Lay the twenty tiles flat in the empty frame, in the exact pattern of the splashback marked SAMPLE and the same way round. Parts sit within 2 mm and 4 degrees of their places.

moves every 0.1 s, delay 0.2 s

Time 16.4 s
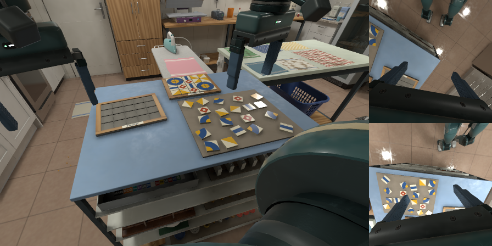C540 R537544338500600500419500442110e601505304 L445543308500600500418500442110e403500247 E464540

hold
B500500498
B502499492
B504498485
B505496477
B506495468
B508494460
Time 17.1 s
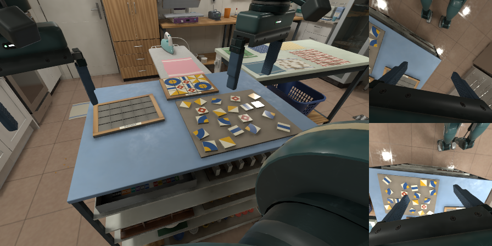C540 R537544338500600500419500442110e602505304 L445543308500600500418500442110e403500247 E464540

B510493454
B511492448
B512491442
B514491435
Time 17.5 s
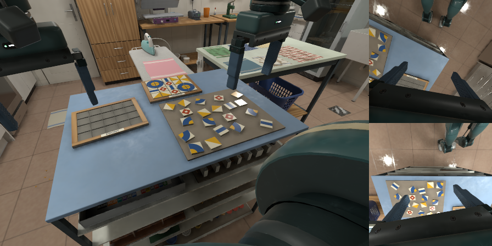C540 R537544338500600500419500442110e601505304 L445543308500600500418500442110e403500247 E464540

B515490430
B515489426
B516488422
B517487418
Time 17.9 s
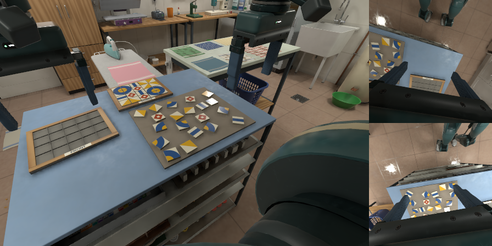C540 R537544338500600500419500442110e601505304 L445543308500600500418500442110e403500247 E464540

B517487417
B518486415
B518486413
B518487413
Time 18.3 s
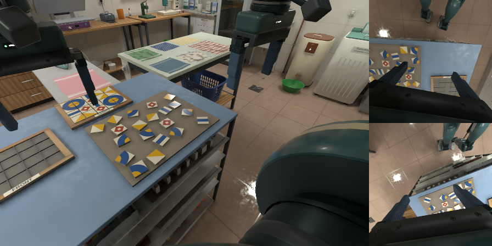C540 R537544338500600500419500442110e602505304 L445543308500600500418500442110e403500247 E464540

B517487414
B517487417
B517487417
B516488421
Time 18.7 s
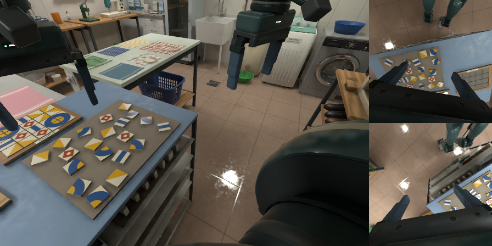C540 R537544338500600500419500442110e602505304 L445543308500600500418500442110e403500246 E464540

B516488425
B515489429
B514490432
B513491438
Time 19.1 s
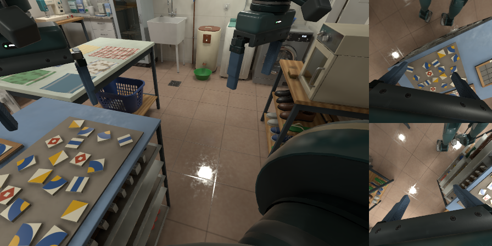C540 R537544338500600500419500442110e602505304 L445543308500600500418500442110e403500247 E464540

B512492444
B511492451
B509493457
B507495465
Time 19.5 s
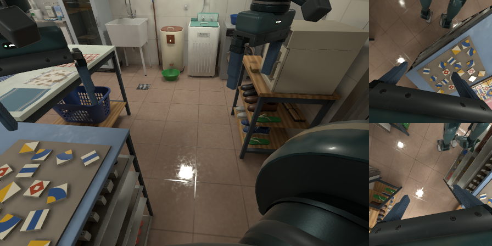C540 R537544338500600500419500442110e601505304 L445543308500600500418500442110e403500247 E464540

B505496473
B504497480
B503499488
hold
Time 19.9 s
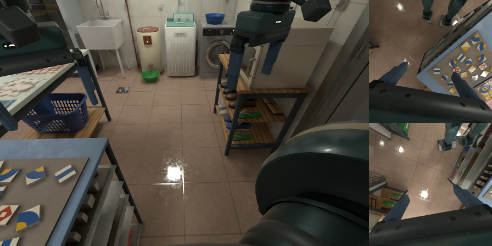C540 R537544338500600500419500442110e601505304 L445543308500600500418500442110e403500247 E464540

hold
hold
hold
hold
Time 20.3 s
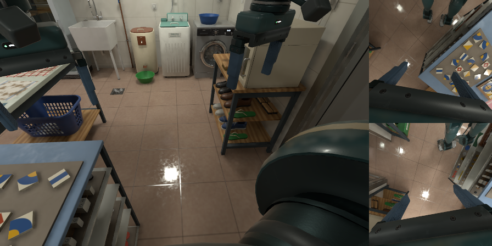C540 R537544338500600500419500442110e602505304 L445543308500600500418500442110e403500247 E464540

hold
hold
E503500
E517500
E542499
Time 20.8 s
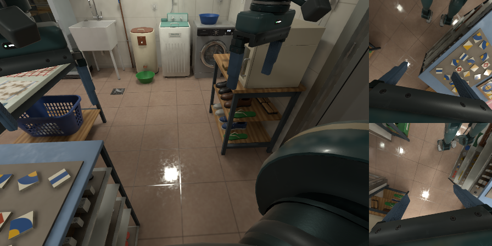C540 R537544338500600500419500442110e601505304 L445543308500600500418500442110e403500247 E464540

E573498
E604497
E631496
E651496
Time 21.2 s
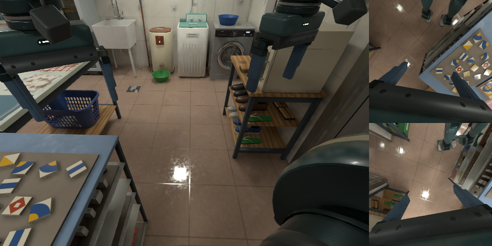C540 R547544334500600500414500450110e608505294 L452543313500600500413500450110e405500255 E470540

E662496
E665496
E660496
E646496
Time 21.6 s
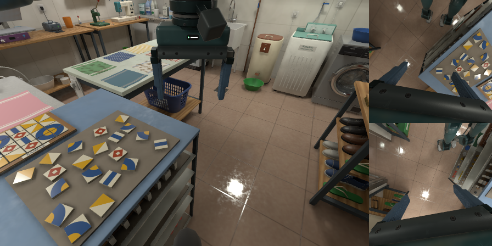C539 R600544286500600500401500511110e626506217 L511544324500600500401500511110e440500306 E506539

E624497
E595498
E562498
hold
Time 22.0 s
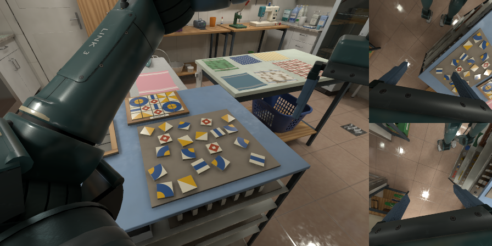C538 R615545214500600500427500568110e594506144 L566544298500600500427500568110e498501326 E543538

hold
hold
hold
hold
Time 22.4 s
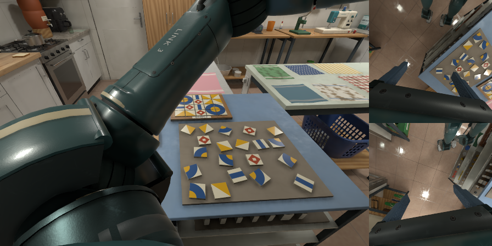C537 R609545190500600500443500582110e574506126 L580544282500600500443500582110e519501324 E555538

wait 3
L503500501500500498500
L507500504501501496500
L512500507502502493500
L517500509502503490500
L521499512503504487500
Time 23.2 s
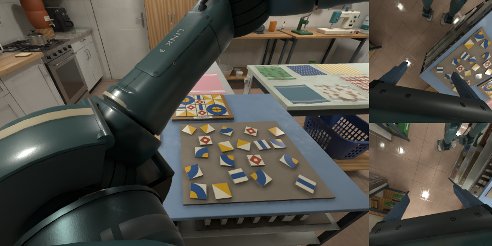C537 R609545190500600500443500582110e574506126 L581544283503600501444501583110e519501325 E555538

L526497515505506484500e493499506
L529494517506507481500e491497506
L533490519508509479500
L534485520510511477500
